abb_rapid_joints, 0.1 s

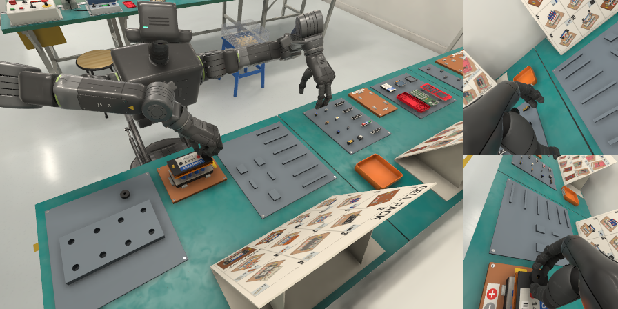R joints 156 30 -115 106 128 -45 -3, 503 -9 82, -1 -1 -100, 40 91 -1, 17, tips 14 30 124, 24 62 126, 6 62 125, -10 41 58, -21 40 52. L joints 137 77 -74 107 89 -95 31, 503 388 148, 0 -1 -100, -100 -1 0, 74, tips 15 -2 124, 24 -91 126, 7 -91 125, -10 -40 66, -21 -39 59. Torso joints 72. Base. Camera 960 -217 639, -55 36 -75, 50 86 5
T_ROB_R: MoveAbsJ [155.7,30.4,-115.2,105.8,128.3,-44.9,-3.0], vmax, fine, tool0;
T_ROB_R: g_MoveTo 17.1;
T_ROB_R: Set_thumb [13.7,29.9,124.1];
T_ROB_R: Set_index [23.7,62.5,125.5];
T_ROB_R: Set_middle [5.6,61.6,125.0];
T_ROB_R: Set_ring [-9.7,41.0,57.7];
T_ROB_R: Set_little [-21.1,39.7,52.3];
T_ROB_L: MoveAbsJ [136.6,76.6,-74.2,107.2,88.8,-95.0,30.6], vmax, fine, tool0;
T_ROB_L: g_MoveTo 73.6;
T_ROB_L: Set_thumb [14.9,-2.2,124.2];
T_ROB_L: Set_index [23.8,-90.7,125.5];
T_ROB_L: Set_middle [6.5,-90.9,125.2];
T_ROB_L: Set_ring [-9.9,-40.1,65.9];
T_ROB_L: Set_little [-21.5,-38.7,59.5];
Set_torso [72.3];
Set_base [0.0,0.0,0.0];

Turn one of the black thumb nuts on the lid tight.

T_ROB_R: MoveAbsJ [169.2,23.5,-127.5,111.7,121.3,-35.4,27.2], vmax, fine, tool0;
T_ROB_R: g_MoveTo 2.5;
T_ROB_R: Set_thumb [18.7,47.9,119.1];
T_ROB_R: Set_index [22.5,54.6,123.3];
T_ROB_R: Set_middle [5.5,54.7,122.6];
T_ROB_R: Set_ring [-9.7,41.3,57.2];
T_ROB_R: Set_little [-21.1,40.8,51.3];
T_ROB_L: MoveAbsJ [136.6,76.6,-74.2,107.2,88.7,-94.9,30.6], vmax, fine, tool0;
T_ROB_L: g_MoveTo 73.5;
T_ROB_L: Set_thumb [14.9,-2.3,124.2];
T_ROB_L: Set_index [23.8,-90.9,125.5];
T_ROB_L: Set_middle [6.4,-90.4,125.2];
T_ROB_L: Set_little [-21.2,-38.6,59.5];
Set_base [0.1,0.0,0.0];
